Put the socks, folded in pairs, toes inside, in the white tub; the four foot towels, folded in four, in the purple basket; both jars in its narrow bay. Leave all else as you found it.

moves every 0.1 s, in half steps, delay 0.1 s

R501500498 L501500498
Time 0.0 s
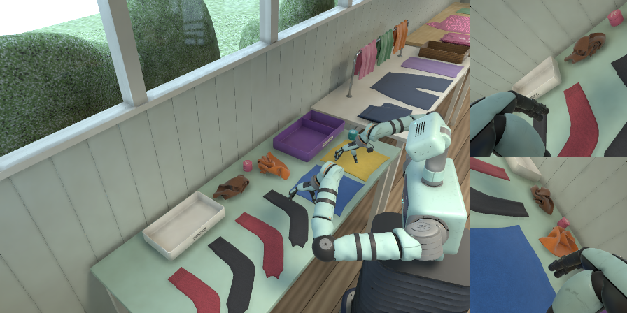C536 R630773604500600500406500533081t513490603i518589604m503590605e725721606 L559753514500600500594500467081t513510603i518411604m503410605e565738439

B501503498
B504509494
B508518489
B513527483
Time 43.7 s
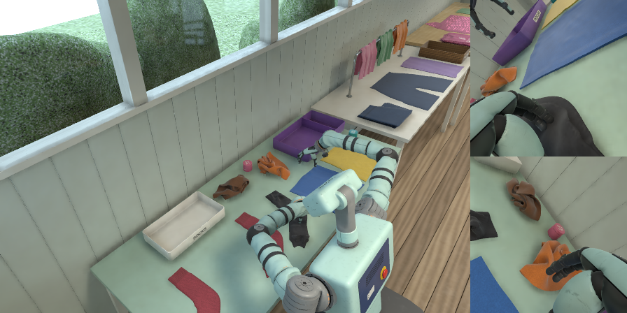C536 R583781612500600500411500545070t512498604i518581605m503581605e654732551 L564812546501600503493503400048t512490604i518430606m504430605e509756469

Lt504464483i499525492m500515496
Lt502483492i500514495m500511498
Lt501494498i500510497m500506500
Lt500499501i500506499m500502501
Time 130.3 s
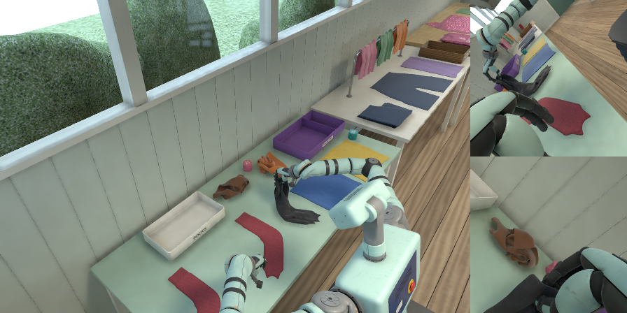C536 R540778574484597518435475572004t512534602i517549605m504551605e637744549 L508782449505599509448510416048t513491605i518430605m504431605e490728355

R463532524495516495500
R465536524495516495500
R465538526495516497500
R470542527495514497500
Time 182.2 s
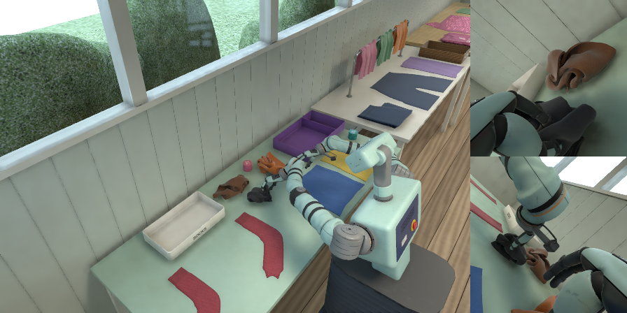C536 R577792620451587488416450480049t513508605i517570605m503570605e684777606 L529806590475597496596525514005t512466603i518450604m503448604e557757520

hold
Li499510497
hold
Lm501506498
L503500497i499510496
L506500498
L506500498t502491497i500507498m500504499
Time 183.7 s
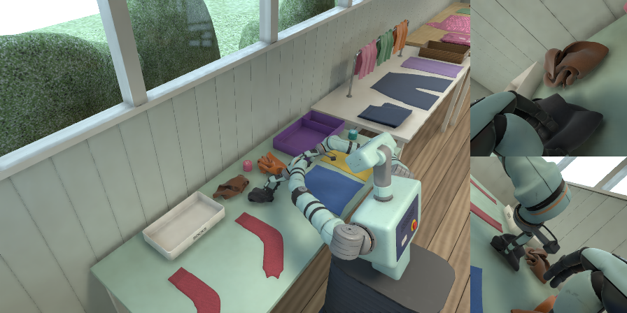C536 R577792620451587488416450480049t513508605i517570605m503570605e684777606 L533806590476597497596525514023t513479604i518443605m503443605e559757521

L512496499t500502500i500498500m500498500
L512486499499502498500t500506500i500494500m500494500
L512476499501506496500t500502500i500498500m500498500e485478498
L512466497501508496500t500507500i500493500m500493500
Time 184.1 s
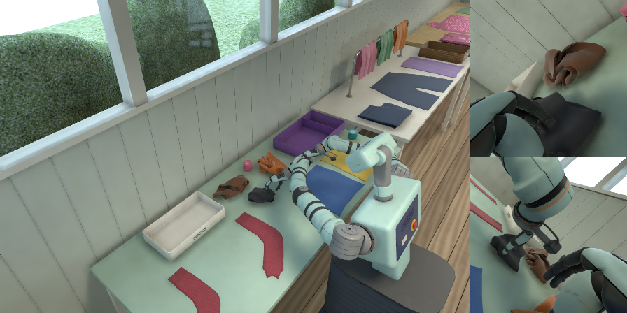C536 R577792620451587488416450480049t513508605i517570605m503570605e684777607 L535805591476597496596524514033t513484604i518438605m503438605e560756522

L511462495501510496500t500502500i500499500m500498500
L510464491501514496500t500507500i500494500m500494500
L507470486499516496500t500502500i500498500m500498500
L504472482499516496500t500507500i500493500m500493500
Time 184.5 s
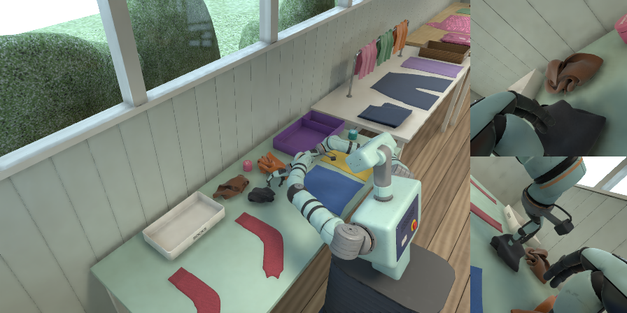C536 R577792620451587488416450480049t513508605i517570605m503570605e684777606 L538797590479598499598521505043t513488604i518433605m503433605e553751519

L504474482499518496500t500502500i500498500m500498500
L501476479499522498500t500507500i500494500m500494500
L500476475499524498500t500502500i500498500m500498500
L497476474499526496500t500507500i500493500m500493500
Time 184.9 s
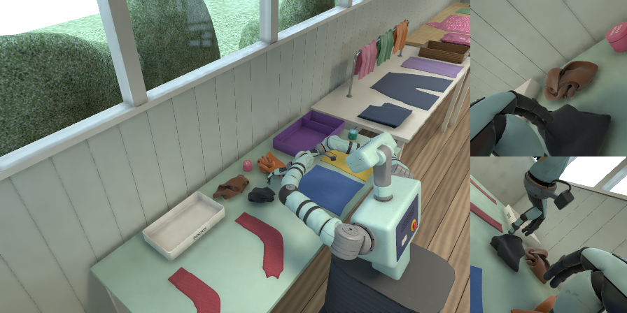C536 R577792620451587488416450480049t513508605i517570605m503570605e684777606 L539791587481598502598520490054t513494604i518427605m503428605e543747514

L494478470499528498500t500502500i500498500m500498500
L493480467499530498500t500507500i500493500m500493500
L493482465499532498500t500503500i500498500m500497500
L492484461499534498500t500508500i500493500m500493500
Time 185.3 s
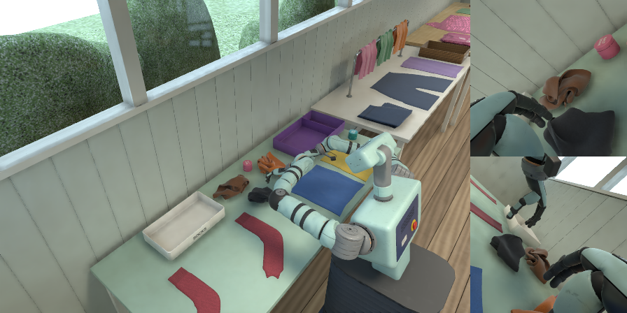C536 R577792620451587488416450480049t513508605i517570605m503570605e684777606 L538786581483598506593518469064t512499605i518422606m503422605e532745505

L489486459498534501500
L493492473498522501500
L497498490
hold
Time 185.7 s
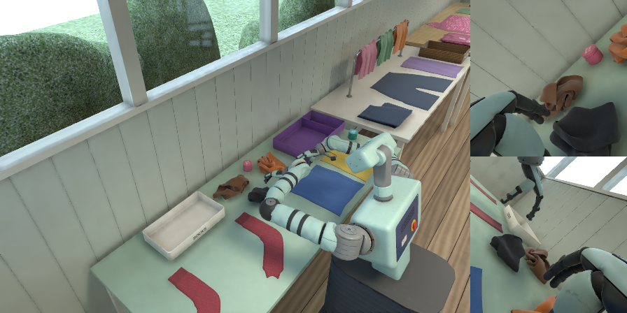C536 R577791620451587488416450480049t513508605i517570605m503570605e684777606 L536783574484598509584518449078t512506604i518415606m503416605e523746494

hold
hold
Lt500503499i500496498m500498499
Lt500511496i500487494m500491497
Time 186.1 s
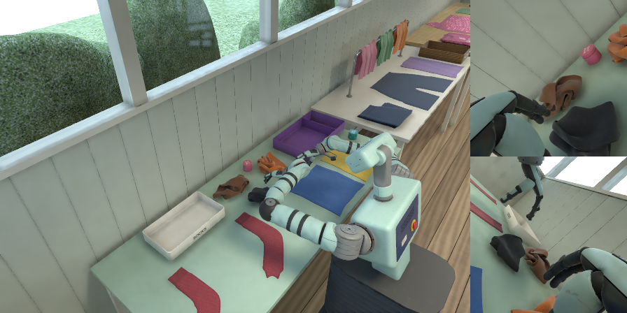C536 R577792620451587488416450480049t513508605i517570605m503570605e684777607 L536783574485598509584517448079t512507604i518415606m503415605e523746494

Lt499518490i500481489m500483492
Lt499520487i500480487m500481490
Lt498514489i500484488m500482489
Lt501508492i500490491
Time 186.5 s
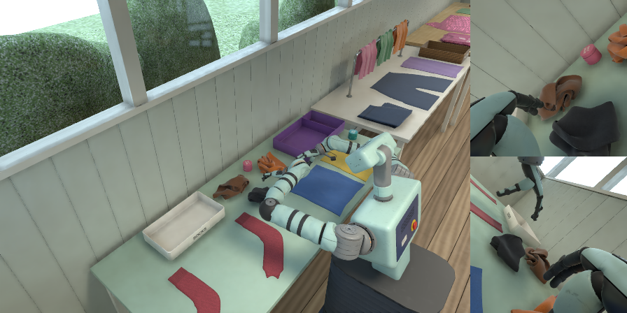C536 R577792620451587488416450480049t513508605i517570605m503570605e684777607 L536783574485598509584517448081t512523597i518399598m503400599e523746494

Li500495495
hold
L499500498500502500500t501500500i500501500m501500500
L491500504499516498500
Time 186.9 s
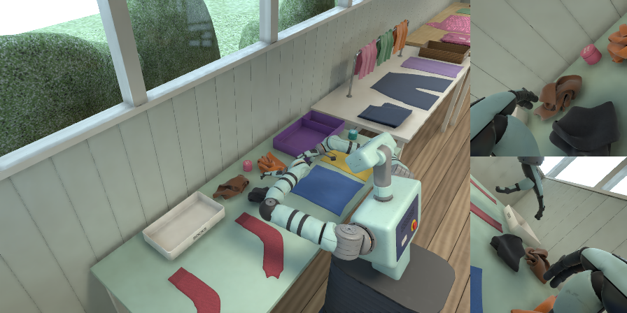C536 R577792620451587488416450480049t513508605i517570605m503570605e684777606 L536783574485598509584517448081t513531589i518390590m503389591e523746494

L482502511498530494500t500499501m500501500
L478508512497534495500t500497503i500502502m500502501
L476510512497534495500t500498502
L479510514497534495500t500498502i500501501
